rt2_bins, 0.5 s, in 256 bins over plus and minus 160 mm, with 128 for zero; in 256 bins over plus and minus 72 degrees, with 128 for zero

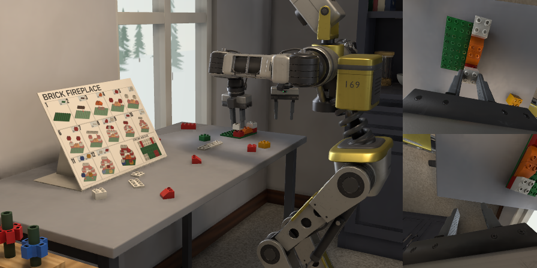R 290 -299 72, 1 0 -100, 93 35 1, 50. L 419 -134 58, -2 -12 -99, -99 16 0, 30. Base. Camera -439 1731 479, 47 -86 -22, -88 -48 0

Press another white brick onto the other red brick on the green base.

0 128 128 128 128 128 128 138 128 124 126 128 128 128 208 128 128 128
